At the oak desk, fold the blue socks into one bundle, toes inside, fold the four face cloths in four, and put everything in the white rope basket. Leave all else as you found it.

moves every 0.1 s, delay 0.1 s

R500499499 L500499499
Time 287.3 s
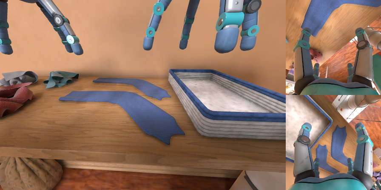C525 R520501294500600499401500511126t500427623i572500623m500572623r428500623e591457286 L451503304499600500599501490126t500573623i573500623m500427623r427500623e383468291 E506525

R500497499 L500497499
R500492499e499499501 L500492499e501497500
R500486499e498495501 L500486499e500492501
R500481499e499489500 L500481499e501486500
R500477499e499485499 L500477499e501482500
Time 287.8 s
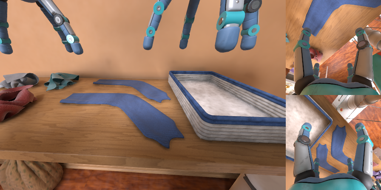C526 R521497293500600499401500510126t500427623i572500623m500572623r428500623e591455286 L452499302499600500600501491126t500573623i573500623m500427623r427500623e384465289 E506525

R500475499e498484499 L500475499e501482500
R500481499e499487500 L500480499e501486500
R500481499e499485500 L500481499e501485500
R500477499e499482499 L500478499e500480500
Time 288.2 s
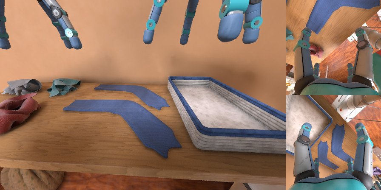C525 R516496293500600499401500511126t500427623i572500623m500572623r428500623e587456285 L447498302499600500599501490126t500573623i573500623m500427623r427500623e380466289 E506525

R500480499e499484499 L500480499e500482500
R500484499e499487500 L500484499e500487499
R499482499e499485500 L500482499e500485500
R499479499e499482500 L500478499e500481499
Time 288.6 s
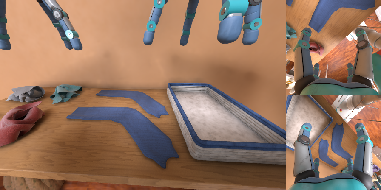C525 R523500297500600499400501510126t500427623i572500623m500572623r428500623e593462289 L454502305499600500600501491126t500573623i573500623m500427623r427500623e387471292 E506525

R500478499e500482500 L500478499e500481499
R501476499e500481500 L500477499e500480500
R500477499e500481500 L500478499e500480500
R500477499e499481500 L500477499e500480500
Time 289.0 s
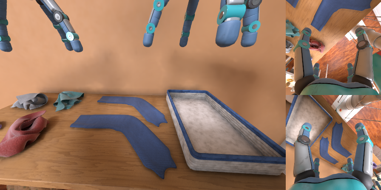C525 R522497297500600499401500511126t500427623i572500623m500572623r428500623e592460289 L454499306499600500600501490126t500573623i573500623m500427623r427500623e387468293 E506525

R500476499e499481500 L500476499e500479500
R500478499e499482500 L500477499e500480500
R500480499e499484500 L500479499e500483500
R500483499e499487500 L500483499e500485501
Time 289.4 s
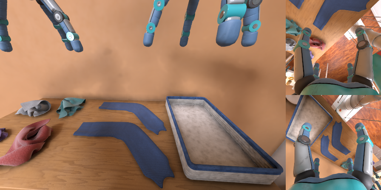C525 R525496294500600499401500511126t500427623i572500623m500572623r428500623e594460286 L456498304499600500599501490126t500573623i573500623m500427623r427500623e390467290 E506525

R500486499e500489501 L500486499e500487500
R500490499e500492501 L500490499e499491500
Re499499501
hold
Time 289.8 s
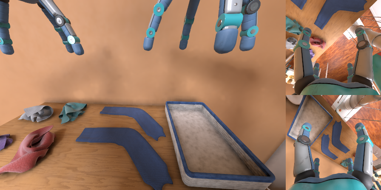C525 R520505295500600499401500511126t500427623i572500623m500572623r428500623e589469287 L451507304499600500600501490126t500573623i573500623m500427623r427500623e385476290 E506525

hold
hold
hold
E504504
E523519
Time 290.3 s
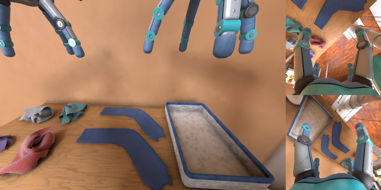C525 R521500294500600499400500509126t500427623i572500623m500572623r428500623e591465287 L453502302499600500600501491126t500573623i573500623m500427623r427500623e386472288 E506525

E549542
E569560
E570561
E550543
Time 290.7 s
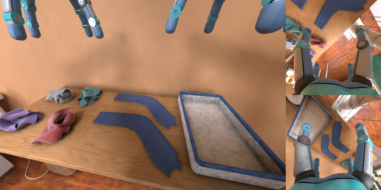C531 R528495296500600499403500522126t500427623i572500623m500572623r428500623e595460280 L460497314499600500598501478126t500573623i573500623m500427623r427500623e393466308 E517535

hold
hold
hold
L499499499
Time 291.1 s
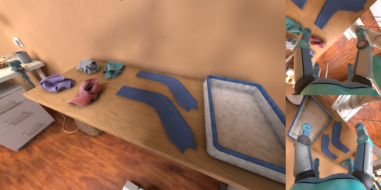C542 R540493285500600499409500542126t500427623i572500623m500572623r428500623e603458256 L478495316499600500591501458126t500573623i573500623m500427623r427500623e411465325 E525542

hold
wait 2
B500500503
B500500510
B500500519
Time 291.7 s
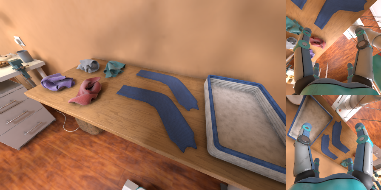C543 R540493285500600499410500543126t500427623i572500623m500572623r428500623e603458255 L478495316499600500591501458126t500573623i573500623m500427623r427500623e411465326 E525542

B500501527
R498498499 B500501533
B500503539
L499499500 B500504546
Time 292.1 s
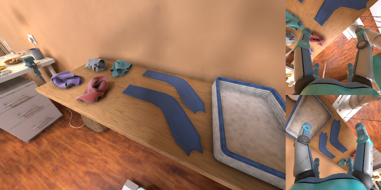C542 R540495287500600499408500540126t500427623i572500623m500572623r428500623e603460261 L477497316499600500592501461126t500573623i573500623m500427623r427500623e408466322 E525542

B500505552
R499499500 B500507558
B500509562
B500511566
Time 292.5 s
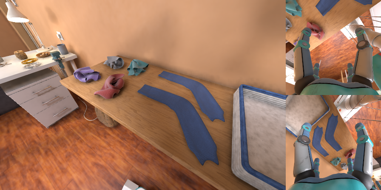C542 R539494286500600499409500541126t500427623i572500623m500572623r428500623e603459258 L477496316499600500592501460126t500573623i573500623m500427623r427500623e409466323 E525542

L499499500 B501513570
B501516573
B501518575
R500499500 B502521579
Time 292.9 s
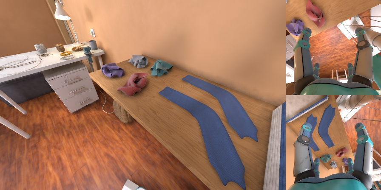C542 R539493288500600499409500540126t500427623i572500623m500572623r428500623e603458259 L476495317499600500592501460126t500573623i573500623m500427623r427500623e409465325 E525542

R499499500 B504523582
L499499501 B505526579
B504528572
B504531565
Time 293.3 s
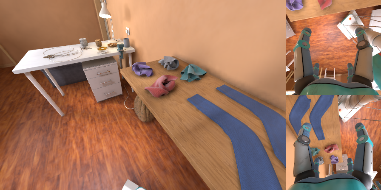C543 R537495287500600499408500539126t500427623i572500623m500572623r428500623e601459260 L474496316499600500592501461126t500573623i573500623m500427623r427500623e406466322 E525542

B504533567
B504536565
B503538558
L501499500 B502541553
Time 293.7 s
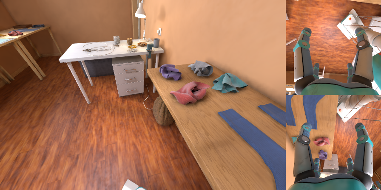C542 R539492288500600499408500540126t500427623i572500623m500572623r428500623e603457260 L476494317499600500592501461126t500573623i573500623m500427623r427500623e409463324 E525542

B502544547
B502546541
B501548537
B501550532
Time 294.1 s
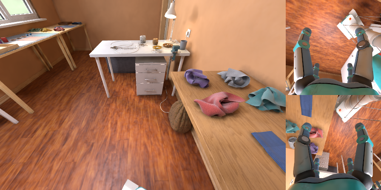C541 R538492287500600499409500541126t500427623i572500623m500572623r428500623e601457259 L475494317499600500592501460126t500573623i573500623m500427623r427500623e408463325 E525542

B500552527
B499554520
B499555516
B498556517
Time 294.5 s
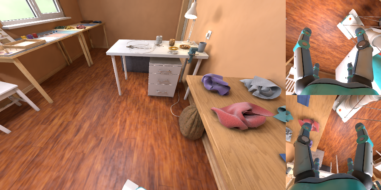C542 R539496288500600499409501542126t500427623i572500623m500572623r428500623e602461259 L477498318499600500591501459126t500573623i573500623m500427623r427500623e410467326 E525542

B498558502
R501499499 B498559497
B499559498
B507559493
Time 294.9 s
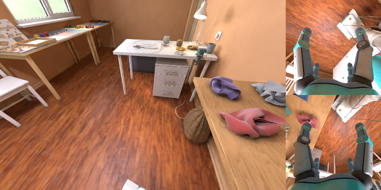C543 R541495288500600499409500542126t500427623i572500623m500572623r428500623e604459259 L478497319499600500591501459126t500573623i573500623m500427623r427500623e411466327 E525542

L499499500 B522560483
B536559479
B545558478
B549557478
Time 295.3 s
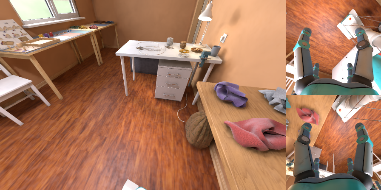C542 R542494289500600500409500542126t500427623i572500623m500572623r428500623e605459260 L480496319499600501591501458126t500573623i573500623m500427623r427500623e413466329 E525542

R499498498 B548556477
B542555476
B531555476
B516555476
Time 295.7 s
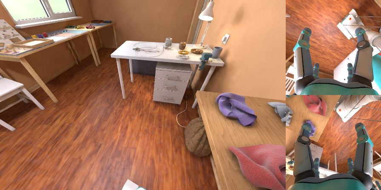C542 R542494286500600499410500543126t500427623i572500623m500572623r428500623e604458256 L480496318499600500591501457126t500573623i573500623m500427623r427500623e413465327 E525542

B503555474
B498555468
B495552483
B495550493
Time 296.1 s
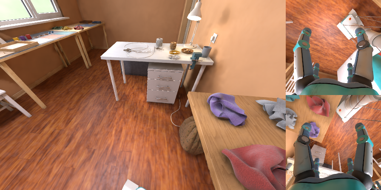C542 R543496283500600499410501543126t500427623i572500623m500572623r428500623e606461253 L482498314499600500590501457126t500573623i573500623m500427623r427500623e415468325 E525542

B495550479
B496550462
L503497495 B495547464
R500499498 B494545461
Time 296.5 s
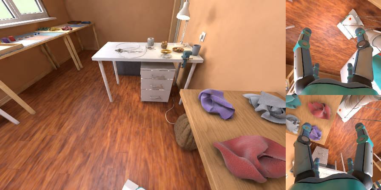C542 R544496283500600499410501544126t500427623i572500623m500572623r428500623e606461252 L482498315499600500590501457126t500573623i573500623m500427623r427500623e415468325 E525542

B495544450
R501499500 B495541453
B495539446
B495537438
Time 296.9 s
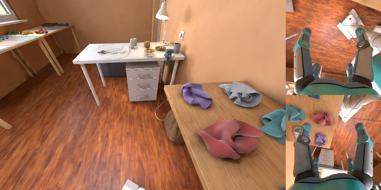C543 R538494285500600499411500546126t500427623i572500623m500572623r428500623e599458253 L477495319499600500589501454126t500573623i573500623m500427623r427500623e410465330 E525542

L501499499 B496534440
R500499499 B496531437
B497529428
B497527426
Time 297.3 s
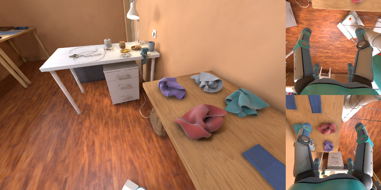C541 R543493284500600499411500546126t500427623i572500623m500572623r428500623e605458252 L483495317499600500589501455126t500573623i573500623m500427623r427500623e416465329 E525542

R501499500 B498524425
L500499500 B498521424
B499518422
B500515421
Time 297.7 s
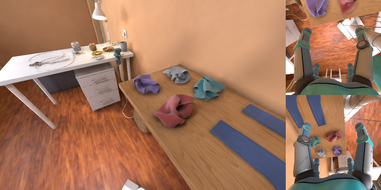C542 R546489286500600499411500546126t500427623i572500623m500572623r428500623e607454254 L485491320499600500589501454126t500573623i573500623m500427623r427500623e418461332 E525542

B501513421
B501510421
B502508425
B503505430
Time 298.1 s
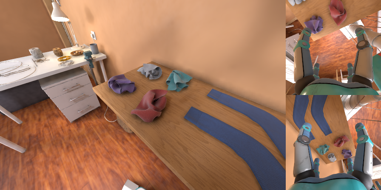C542 R540494283500600499411500545126t500427623i572500623m500572623r428500623e602459251 L479496316499600500589501455126t500573623i573500623m500427623r427500623e412465327 E525542

B503503434
R500499500 L500499500 B503501437
B503499444
B503497452
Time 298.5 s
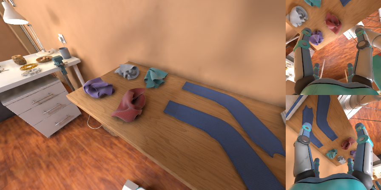C542 R543492286500600499410500544126t500427623i572500623m500572623r428500623e605457255 L481494318499600500590501456126t500573623i573500623m500427623r427500623e414464329 E525542

B502495459
B501494465
B501492472
B501491480
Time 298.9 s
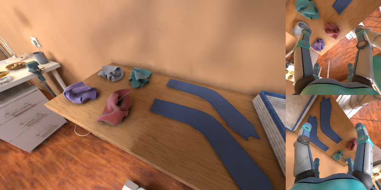C542 R544493288500600499410500544126t500427623i572500623m500572623r428500623e606458257 L482495320499600500590501457126t500573623i573500623m500427623r427500623e415464330 E525542

B501490489
R498498499 L498499499 B500489495
L498498498
hold
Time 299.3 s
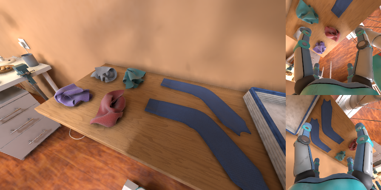C542 R543493288500600499410500543126t500427623i572500623m500572623r428500623e606458258 L481495320499600500591501458126t500573623i573500623m500427623r427500623e414464328 E525542

hold
hold
hold
R499499499
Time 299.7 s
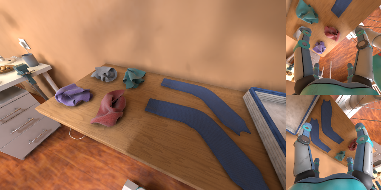C542 R543493288500600499410500543126t500427623i572500623m500572623r428500623e606458258 L481495320499600500591501458126t500573623i573500623m500427623r427500623e414464329 E525542

hold
hold
hold
B500500500 E492502
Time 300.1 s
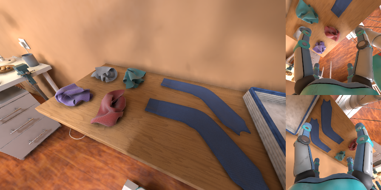C542 R543493288500600499410500543126t500427623i572500623m500572623r428500623e606458258 L481495320499600500591501458126t500573623i573500623m500427623r427500623e414464329 E525542

E468508
E438515
E416520
E414521
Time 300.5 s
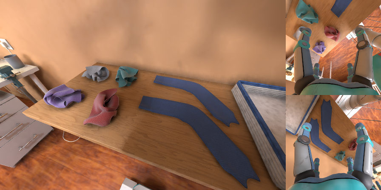C543 R536492288500600499406500535126t500427623i572500623m500572623r428500623e601457263 L472494314499600500594501465126t500573623i573500623m500427623r427500623e405464318 E516544

E435516
hold
hold
hold
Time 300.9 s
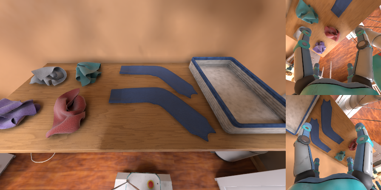C547 R515492298500600499400500504126t500427623i572500623m500572623r428500623e584456295 L445493303499600500600501497126t500573623i573500623m500427623r427500623e380463285 E501548

hold
hold
hold
hold
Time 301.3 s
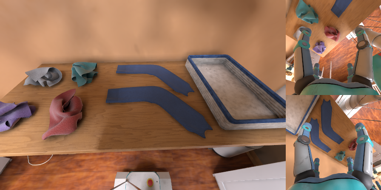C548 R512491299500600499400500501126t500427623i572500623m500572623r428500623e582456298 L443493301499600500600501500126t500573623i573500623m500427623r427500623e378463281 E500548

Li502500499r498500499
Li508500496r492500496
Li514500492r486500492
Li519500488r481500488
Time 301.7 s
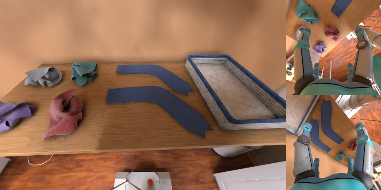C548 R512491299500600499400500501126t500427623i572500623m500572623r428500623e582456298 L443493301499600500600501500126t500573623i575500622m500427623r425500622e378463281 E500548

Li516500489r484500489
Li511500492r489500492
Li506500495r494500495
hold
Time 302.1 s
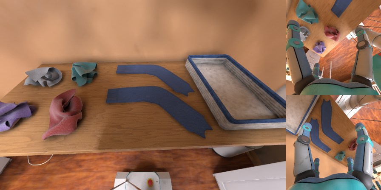C548 R512491299500600499400500501126t500427623i572500623m500572623r428500623e582456298 L443493301499600500600501500126t500573623i593500611m500427623r407500611e378463281 E500548

Li501500499r499500499
Ri502500499r498500499
Ri509500496r491500496
Ri512500494r488500494
Ri520500488r480500488
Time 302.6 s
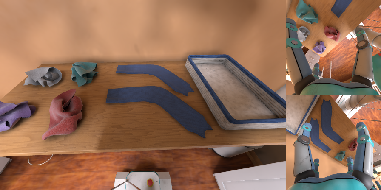C548 R512491299500600499400500501126t500427623i577500622m500572623r423500622e582456298 L443493301499600500600501500126t500573623i595500609m500427623r405500609e378463281 E500548

hold
Ri512500491r488500491
Ri506500495r494500495
hold
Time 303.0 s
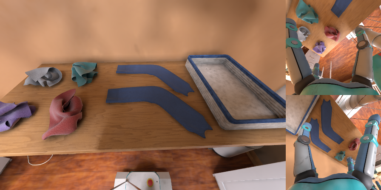C548 R512491299500600499400500501126t500427623i594500611m500572623r406500611e582456298 L443493301499600500600501500126t500573623i595500609m500427623r405500609e378463281 E500548

hold
R500501499 L500501499
R500508499e499512500 L500508499e500512501
R500517499e498524501 L500517499e501521501
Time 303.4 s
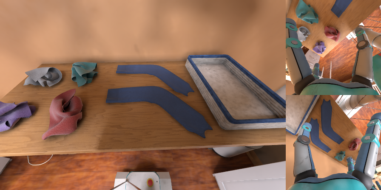C548 R512492299500600499400500501126t500427623i596500609m500572623r404500609e582456298 L443494301499600500600501500126t500573623i595500609m500427623r405500609e378463281 E500548

R500523499e499529501 L500523499e500526501
R500525499e499528501 L500524500e499525500
R500523499e499526501 L500523499e499524500
R500520499e499524501 L500520498e500523501
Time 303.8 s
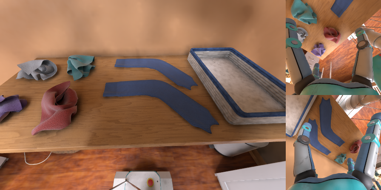C548 R513494298500600499400500503126t500427623i596500609m500572623r404500609e582459296 L443496302499600500600501497126t500573623i595500609m500427623r405500609e378464284 E500548

R500515499e499522501 L500515499e502521502
R500508499e498515501 L500508499e502514502
hold
hold
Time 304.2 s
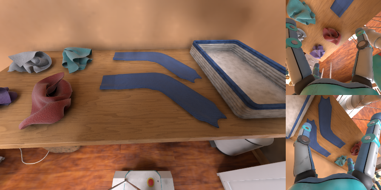C548 R513490300500600499400500501126t500427623i596500609m500572623r404500609e582458299 L444492303499600500600501499126t500573623i595500609m500427623r405500609e380463284 E500548

hold
hold
Rt500501500m500499500 L500500500t500499500i501500500m500501500r499500500
R502499500500499500500t500509500m500491500 L502499502500502500500t500491500m500509500
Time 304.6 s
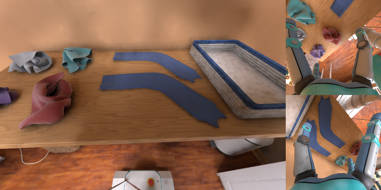C548 R513490300500600499400500501126t500427623i596500609m500572623r404500609e582458300 L444492303499600500600501499126t500573623i595500609m500427623r405500609e380463284 E500548

R503499502t500512500m500488500e505494499 L505499504500505500500t500488500m500512500e502495503
R505500504500498500500t500511500m500489500e507491498 L507500508500508500500t500489500m500511500e504489503
R506501505500497500500t500508499m500490499e507493498 L508500511500510500500t500492500m500511500e504488503
R507502507500496500500t500507500m500489500e509495498 L510502513500513500500t500494500m500511500e508489505
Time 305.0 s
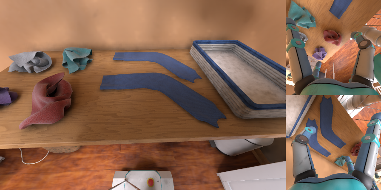C547 R515491302501600499400501499108t500440623i596500609m500560624r404500609e584456299 L446492306499600500600501491108t500561623i597500608m500439623r403500608e381461285 E500548

R507503508500496500500m500489500e509495497 L512503515500514500500t500495500m500511500e510490508
R508504509501496500500t500506500m500488500e510493497 L512504516501514500500t500495500m500511500e511491507
R508506508501495500500t500506500m500489500e510491496 L511505516501515499500t500494500m500511500e511492507
R508507508500495500500t500507500m500489500e510492496 L511507516500515499500t500493500m500511500e509493506
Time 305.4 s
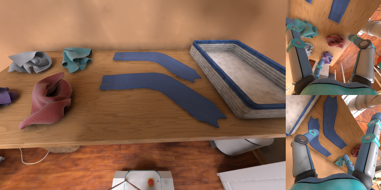C548 R518493306501600500400501493088t500447623i596500609m500548623r404500609e588453298 L451494313499600500595501470089t500554624i596500608m500452623r404500608e385456288 E500548

R507509509500496500500t500508500m500488500e509497497 L511508516500514500500t500492500m500512500
R508510509500496500500t500508500m500488500e508503498 L511509516501514500500t500492500m500512500
R508510510500496500500t500508500m500495500e507508499 L511510516501514500500t500492500m500505500
R508511510501496500500t500510500m500495500 L511510516500514500500t500492500m500506500
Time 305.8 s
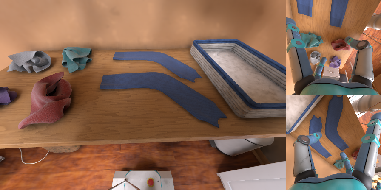C548 R522497310500600499401500485064t500457623i596500609m500534624r404500609e592452297 L456499321499600500585501447065t500544624i596500608m500465624r404500608e392456292 E500548

R508513509501496500500t500512500 L511512516500515500500t500488500
R508514509500496500500t500508498i499500501m500485496r501500501 L511513516501515499500t500496499m500509498
R508514509500496500500t500503500i500500499m500499500r500500499 L510513517501514499500t500484495i498500502m500525490r502500502
R507514509500495500500t500508498i499500500m500490497r501500500 L510513517500514500500t500496499i499500500m500504499r501500500
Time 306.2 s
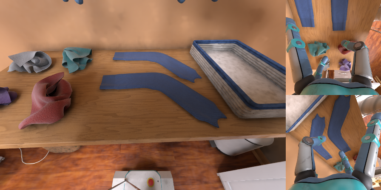C548 R525503314500600499402500480046t500467623i596500609m500527622r404500609e594456296 L461504328500600500573500432051t500535623i596500609m500471623r404500609e397459294 E500548

R508515510500495500500t500501501i501500499m500506501r499500499 L511514517500514500500t500498501m500494502
R508516510501496500500i502500498r498500498 L511515517501515500500i501500499r499500499
R508516510501496500500i502500498r498500498 L510515517501515500500t500502501i502500498m500491502r498500498
R508516510500496500500i503500497m500503501r497500497 L510515516500514500500i502500498r498500498
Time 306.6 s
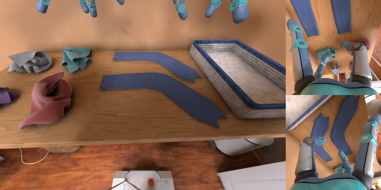C548 R529512319500600500404500472048t500469623i594500611m500530623r406500611e597461295 L466512337500600500554500416048t500531623i593500611m500470623r407500611e405463298 E500548

R508517510500496500500 L510516517500514500500i503500497r497500497
R508517510500496500500 L510516517501515500500i502500498r498500498
R508517510501495500500 L510517517501514499500i502500498r498500498
R508519510501495500500 L510519517501514499500
